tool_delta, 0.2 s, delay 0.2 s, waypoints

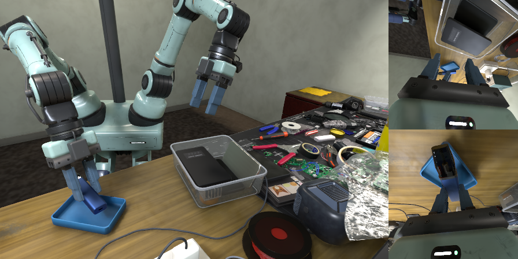R -221 352 436, 26 94 -23, 67 -1 75, 29. L 30 219 630, -30 93 -21, 57 0 -82, 60. Camera 1257, 1 42 91, 100 -3 0

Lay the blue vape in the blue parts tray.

R506501527500500500471 L500500500500499500500
